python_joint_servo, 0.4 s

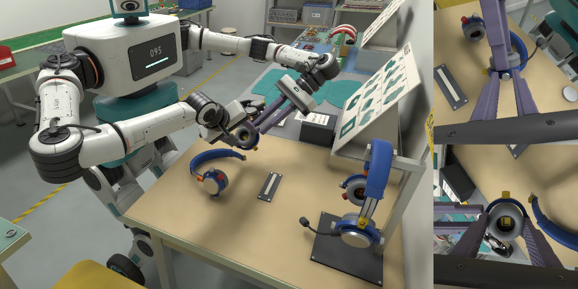R joints 82 41 -88 113 -86 42 -70, 430 41 118, 10 74 -67, -64 -47 -61, 60. L joints 80 27 -75 60 -55 103 -70, 462 87 137, -52 -53 -67, -84 43 32, 23. Torso joints 287. Base. Camera 746 -636 592, -43 71 -56, 86 52 -1
right.servo_j([1.430, 0.713, -1.535, 1.979, -1.500, 0.741, -1.221])
right.gripper.move(0.060)
left.servo_j([1.400, 0.470, -1.302, 1.054, -0.956, 1.796, -1.215])
left.gripper.move(0.023)
torso.move(0.287)
base.move(0.000, 0.000, 0.000)

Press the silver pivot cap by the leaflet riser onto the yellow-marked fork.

right.servo_j([1.436, 0.734, -1.525, 1.990, -1.483, 0.752, -1.229])
right.gripper.move(0.044)
left.servo_j([1.400, 0.471, -1.302, 1.058, -0.956, 1.794, -1.214])
left.gripper.move(0.024)
